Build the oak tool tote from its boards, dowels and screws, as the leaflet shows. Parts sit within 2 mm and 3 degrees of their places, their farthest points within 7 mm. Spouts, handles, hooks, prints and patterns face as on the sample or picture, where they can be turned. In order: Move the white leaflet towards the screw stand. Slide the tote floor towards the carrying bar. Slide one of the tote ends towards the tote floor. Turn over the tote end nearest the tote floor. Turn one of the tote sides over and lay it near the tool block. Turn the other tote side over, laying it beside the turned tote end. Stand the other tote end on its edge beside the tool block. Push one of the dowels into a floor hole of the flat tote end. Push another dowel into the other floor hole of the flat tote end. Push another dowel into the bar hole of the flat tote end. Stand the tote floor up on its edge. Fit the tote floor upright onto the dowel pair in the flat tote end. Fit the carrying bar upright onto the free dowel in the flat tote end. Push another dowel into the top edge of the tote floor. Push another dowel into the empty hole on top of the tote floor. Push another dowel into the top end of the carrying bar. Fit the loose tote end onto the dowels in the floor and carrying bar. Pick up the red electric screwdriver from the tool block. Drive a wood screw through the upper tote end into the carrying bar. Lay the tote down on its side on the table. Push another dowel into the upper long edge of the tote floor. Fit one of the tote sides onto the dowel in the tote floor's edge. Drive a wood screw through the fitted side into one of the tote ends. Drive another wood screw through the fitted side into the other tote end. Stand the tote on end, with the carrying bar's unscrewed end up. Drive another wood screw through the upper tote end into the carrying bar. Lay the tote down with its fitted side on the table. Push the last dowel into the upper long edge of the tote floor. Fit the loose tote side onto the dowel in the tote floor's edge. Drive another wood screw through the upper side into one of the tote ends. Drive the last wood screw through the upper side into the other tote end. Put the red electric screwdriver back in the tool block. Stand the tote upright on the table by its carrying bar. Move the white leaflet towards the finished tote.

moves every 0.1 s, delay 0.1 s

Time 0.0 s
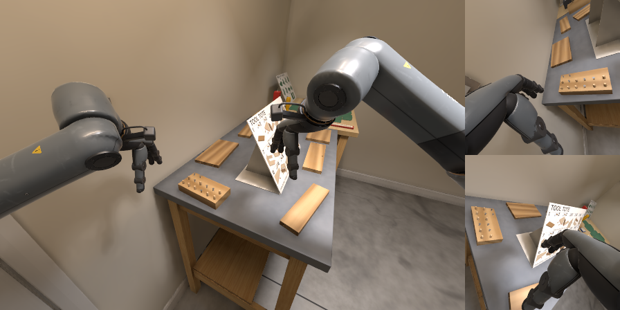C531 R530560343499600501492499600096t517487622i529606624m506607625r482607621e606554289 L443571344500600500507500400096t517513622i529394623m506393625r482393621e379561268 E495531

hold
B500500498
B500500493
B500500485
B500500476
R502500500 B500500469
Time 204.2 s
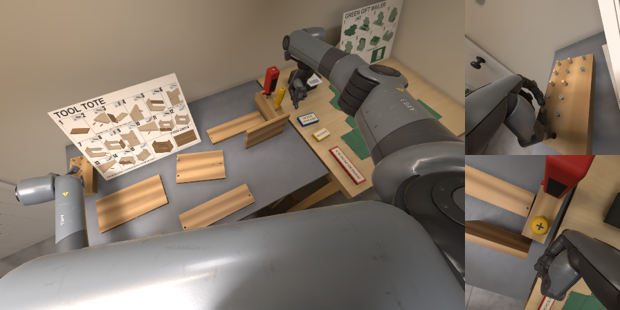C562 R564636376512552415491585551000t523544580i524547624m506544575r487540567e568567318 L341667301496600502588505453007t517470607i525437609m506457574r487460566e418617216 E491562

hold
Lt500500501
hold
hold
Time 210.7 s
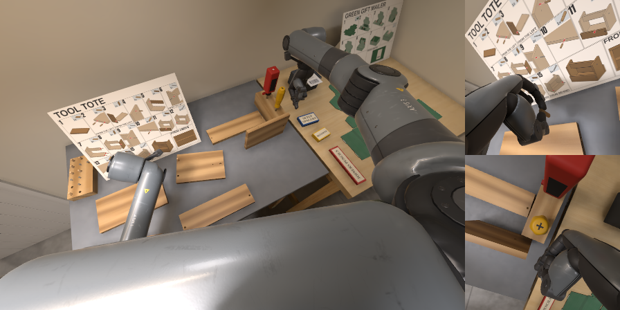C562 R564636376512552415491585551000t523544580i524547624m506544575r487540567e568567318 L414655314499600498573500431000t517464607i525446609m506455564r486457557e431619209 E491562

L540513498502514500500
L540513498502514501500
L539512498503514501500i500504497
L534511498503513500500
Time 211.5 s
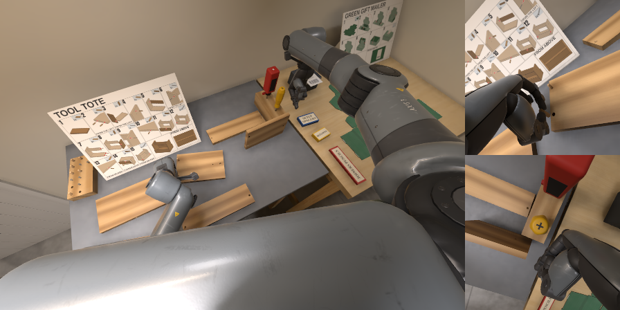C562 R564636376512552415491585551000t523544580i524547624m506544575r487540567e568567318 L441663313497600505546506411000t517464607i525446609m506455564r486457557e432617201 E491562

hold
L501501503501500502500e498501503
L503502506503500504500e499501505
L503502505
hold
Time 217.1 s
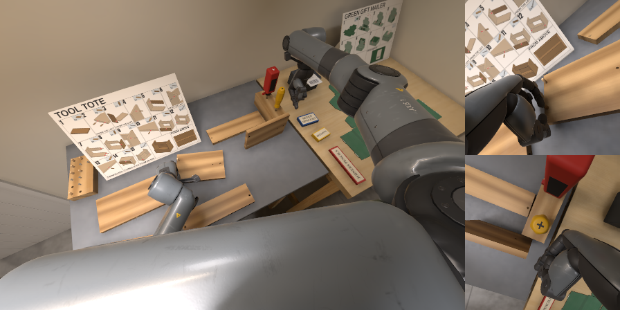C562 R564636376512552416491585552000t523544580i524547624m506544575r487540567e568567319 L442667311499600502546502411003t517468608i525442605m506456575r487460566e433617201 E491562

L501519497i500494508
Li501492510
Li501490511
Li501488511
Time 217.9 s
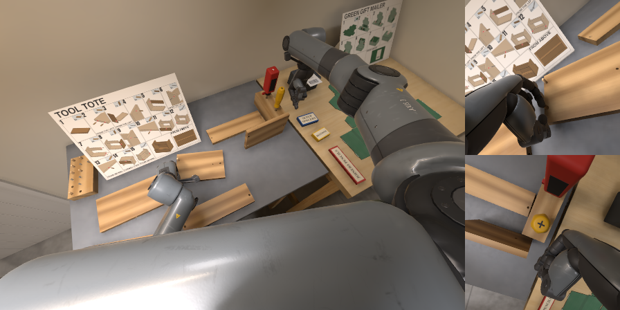C562 R564636376512552416491585552000t523544580i524547624m506544575r487540567e568567319 L443666311500600502546502411005t517470608i525440609m506456575r487460566e432616201 E491562

L499476494498498500500
L497479476499493500500i500501498
L491489459500488501500i499510494
L473496466501486502500i499510494e503484470
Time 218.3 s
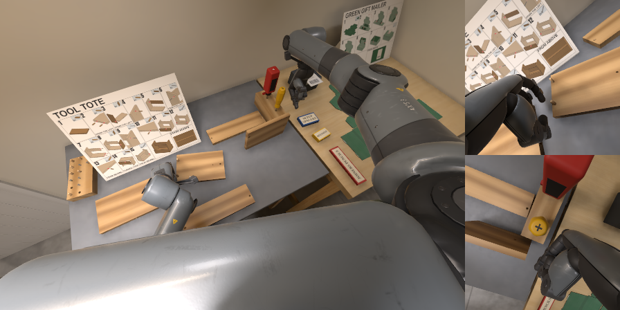C563 R564636375512552415491585551000t523544580i524547624m506544575r487540567e569567317 L442658302500600500552500414012t517471608i526428614m506456575r487460566e434614195 E491562

L455499484501487501500i499506496e495491486
L445501499500488500500e491498499
L442501505500489501500
L443501506500489501500
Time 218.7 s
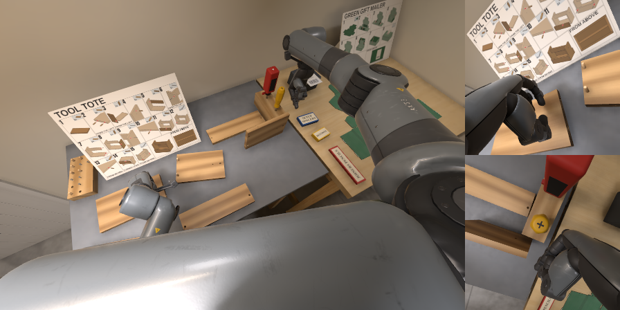C562 R564636376512552416491585551000t523544581i524547624m506544575r487540567e568567318 L423658297499600501567502426008t517470608i525436609m506456575r487460566e433610188 E491562

L445499504500490501500
L445499503501490501500e487504511
L445499503501489502500e485504513
L445500504501489502500
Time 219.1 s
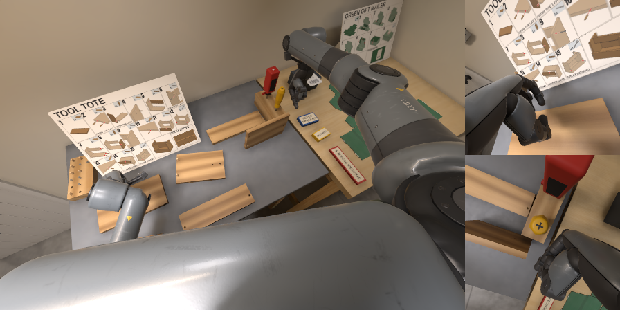C562 R564636376512552416491585551000t523544580i524547624m506544575r487540567e568567318 L399658299498600502577503437008t517470608i525436609m506456575r487460566e428612192 E491562

L445500506501490501500
L444500507500490501500
L446499508500491501500
L448499514501492501500e477502526
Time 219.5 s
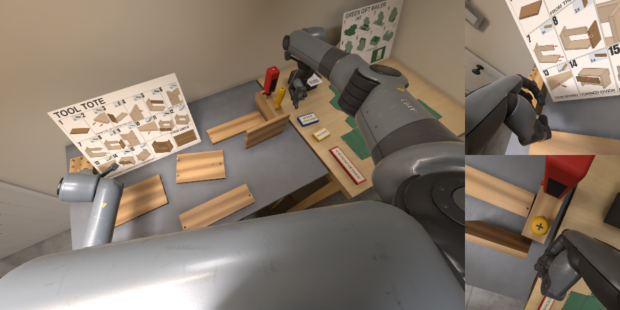C563 R564636376512552415491585551000t523544580i524547624m506544575r487540567e569567318 L375658302496600502586504449008t517470608i525436609m506456575r487460566e422614199 E491562

L450500520501494501500
L452500526
L456501529500499501500
L465500526500499501500
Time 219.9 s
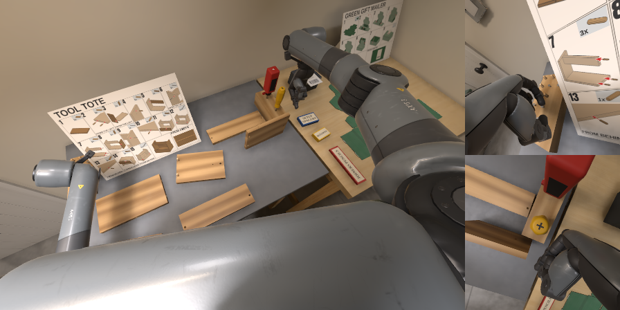C562 R564636376512552416491585551000t523544580i524547624m506544575r487540567e569567318 L354658311496600502589505455008t517470608i525436609m506456575r487460566e412614213 E491562

L476500519
L488499510
L496500503
hold
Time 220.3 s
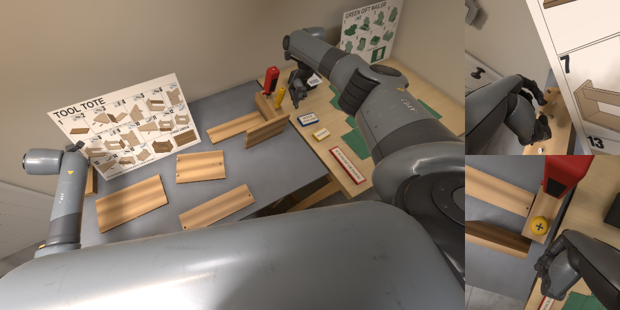C563 R564636376512552415491585551000t523544580i524547624m506544575r487540567e569567318 L345658318495600502589505456008t517470608i525436609m506456575r487460566e406613223 E491562

L501500499
L501502499
L500509499
L499516498500499499500
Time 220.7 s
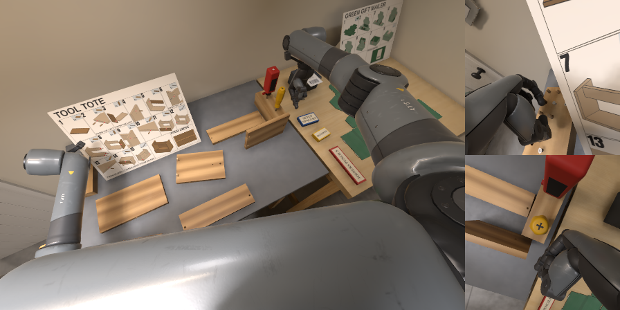C562 R564636376512552415491585551000t523544580i524547624m506544575r487540567e568567318 L345659318495600502589505456008t517470608i525436609m506456575r487460566e406613223 E491562

L499517498
L500513498
L500510499
L500510499
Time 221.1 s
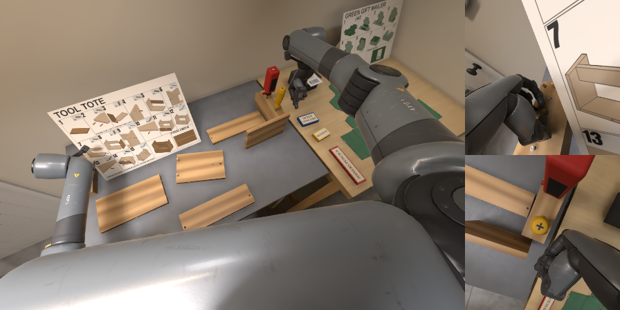C563 R564636376512552415491585551000t523544580i524547624m506544575r487540567e569567318 L345665317496600502590504456008t517470608i525436609m506456575r487460566e408614224 E491562

hold
L500502500
L500501500
hold
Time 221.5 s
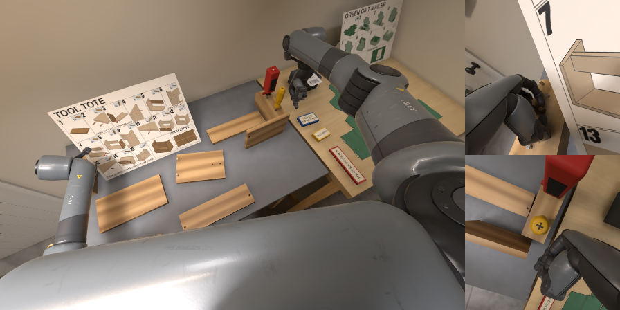C562 R564636376512552415491585551000t523544581i524547624m506544575r487540567e568567318 L344667317496600502590505456008t517470608i525436609m506456575r487460566e408614225 E491562

hold
hold
hold
hold
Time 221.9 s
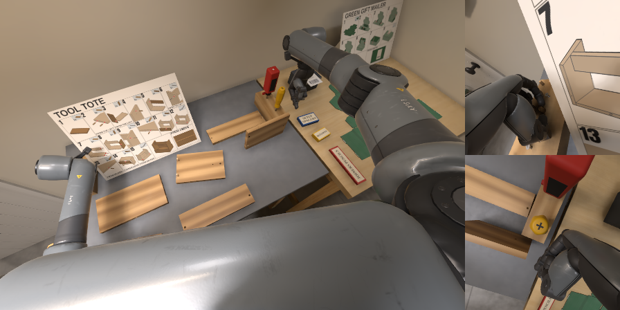C562 R564636376512552415491585551000t523544580i524547624m506544575r487540567e568567318 L345667317496600502590505456008t517470607i525436609m506456575r487460566e408614225 E491562

L500500500t500500499
L500499500
Lt500501500
L499499501
L499500501t500500501
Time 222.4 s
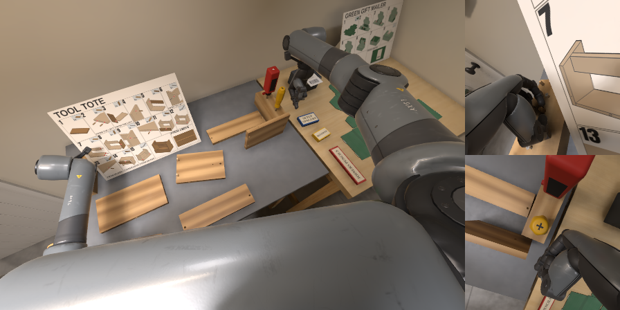C563 R564636376512552415491585551000t523544580i524547624m506544575r487540567e569567318 L345667317496600502590505456008t517470607i525436609m506456575r487460566e408614224 E491562

hold
hold
hold
Lt500496500i500505500
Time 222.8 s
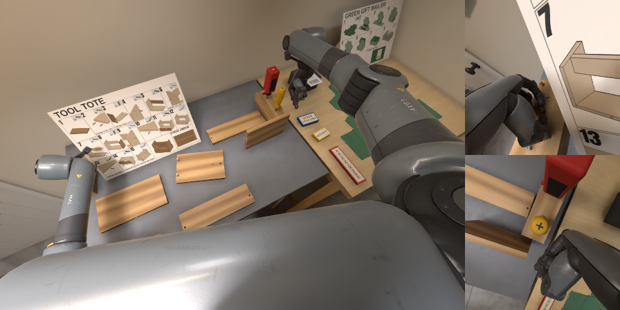C562 R564636376512552415491585551000t523544580i524547624m506544575r487540567e568567318 L344667318496600502590505456008t517470608i525436609m506456575r487460566e408614225 E491562

hold
Li500505500
Lt500498500i500505500
Lt500498500i500505500
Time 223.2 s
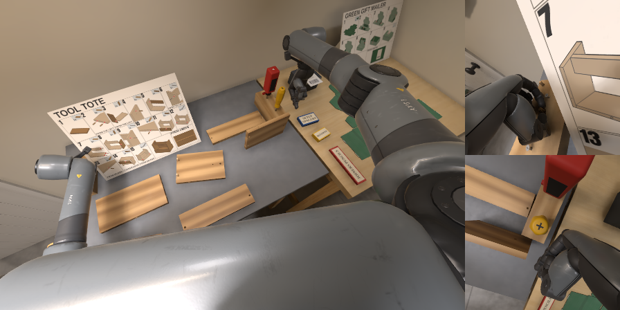C562 R564636376512552415491585551000t523544580i524547624m506544575r487540567e568567318 L344667318496600502590505456002t517467608i525441609m506456575r487460566e408614225 E491562

Lt500497500i500505500
Lt500496500i500501500
Lt500499499i500502498
Lt501496497i500506496m500500498r500500498
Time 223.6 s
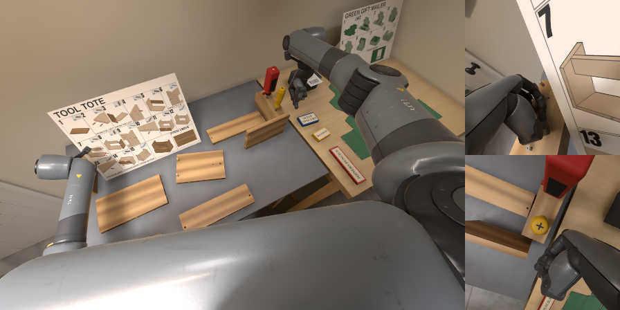C563 R564636376512552415491585551000t523544580i524547624m506544575r487540567e569567318 L344667318496600502590505456000t517465608i525445610m506456575r487460566e408614225 E491562

Lt501493496i499509494m500500497r500500497
Lm500500497r500500497
Lt501492497i499509495m500500497r500500497
Lt502495498i500507496m500500497r500500497
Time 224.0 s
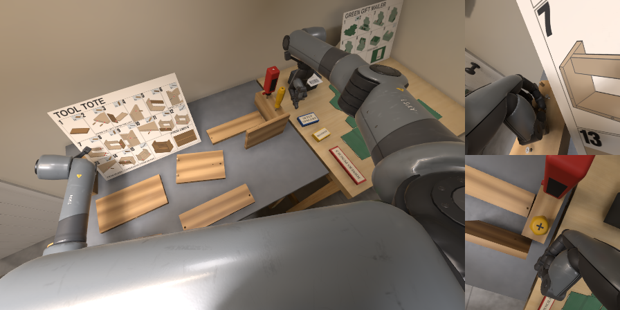C563 R564636376512552415491585551000t523544580i524547624m506544575r487540567e569567318 L344667318496600502590505456000t517464607i525446609m506456572r487460564e408614225 E491562

Lt502498500i500505498m500500497r500500497
Lt502498499m500500497r500500497
Lm500500497
L500499499t501497499m500500497r500499498
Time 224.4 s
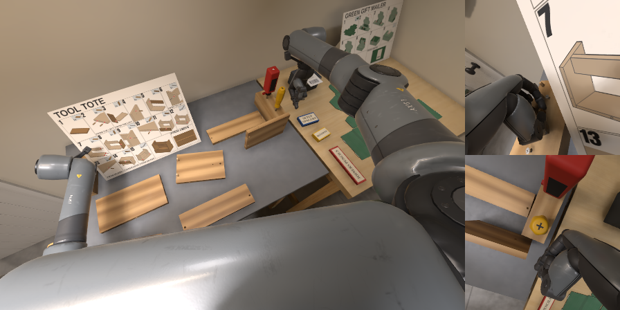C562 R564636376512552415491585551000t523544580i524547624m506544575r487540567e568567318 L344667318496600502590505456000t517464607i525446609m506456568r487460560e408614225 E491562

L500496499
L500492500
L500489500m500499498r500499499
L500486500t501496499
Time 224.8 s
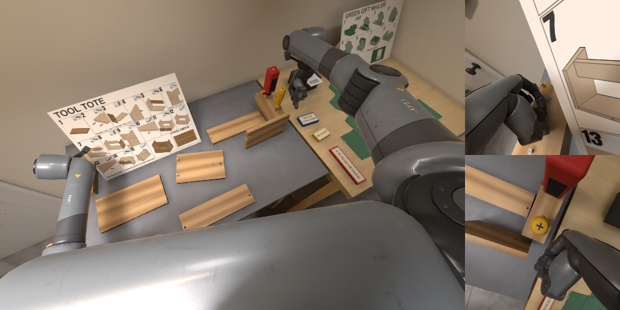C563 R564636376512552415491585551000t523544580i524547624m506544575r487540567e569567318 L344665318496600502590505456000t517465607i525446609m506456565r487459558e408614224 E491562

L500485500i500505497r500499499e495497496
L500488500r500499499
L500494500
Lt501496498
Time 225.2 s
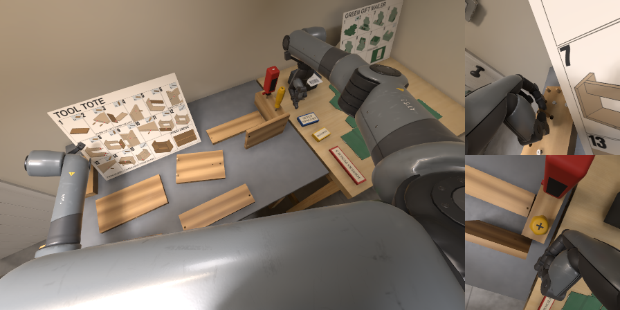C562 R564636376512552415491585551000t523544580i524547624m506544575r487540567e568567318 L344660318496600502590505456000t517465607i525446609m506455564r486458557e406613223 E491562

hold
hold
L501486500
L502471500
